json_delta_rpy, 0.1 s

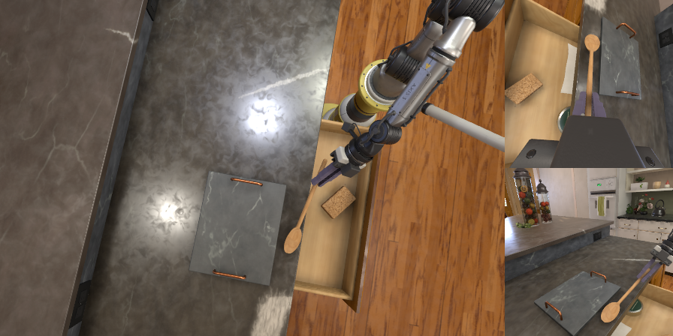R 398 129 999, 65 5 -76, 61 -63 48, 11. Camera 600 92 1945, -7 -10 -99, -82 57 0

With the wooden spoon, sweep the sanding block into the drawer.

{"arm": {"position": {"x": 1.8, "y": -2.4, "z": 8.3}, "grip": 0.00}}
